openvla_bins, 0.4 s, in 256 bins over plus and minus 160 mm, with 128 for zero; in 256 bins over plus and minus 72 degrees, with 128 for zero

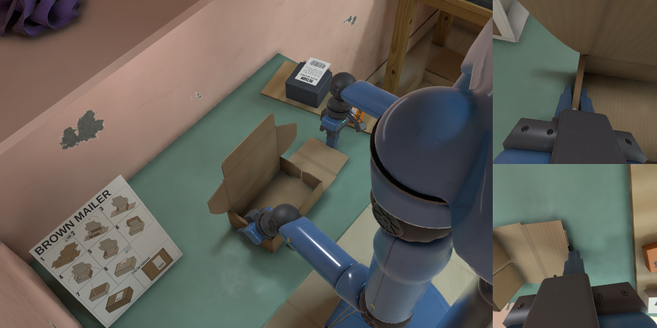R 265 -65 1461, -1 68 74, 65 -56 52, 0. L -2 184 1305, -42 23 88, 64 -61 47, 17. Base. Camera 1195, -10 -58 -81

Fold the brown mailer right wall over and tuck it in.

119 128 114 95 107 147 84 128 128 128 128 128 128 39 128 128 128
